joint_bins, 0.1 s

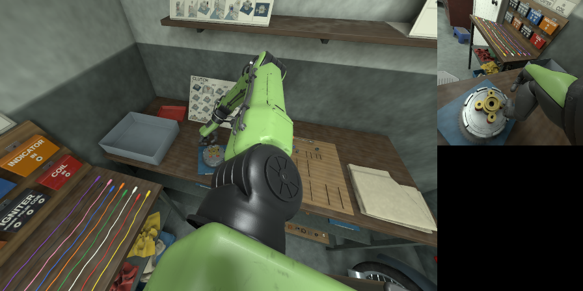R joints -59 99 76 46 64, 327 -494 128, -7 11 -99, 70 72 3, 10, tips 17 29 106, 18 65 108, 6 44 74, -10 40 66. Torso joints 845. Base. Head -66 52. Camera 80 -69 743, 25 -56 -79, -91 -41 0

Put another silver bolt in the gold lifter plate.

128 128 128 128 128 25 128 128 128 128 128 128 128 128 128 128 128 128 127 128 128 128 128 128
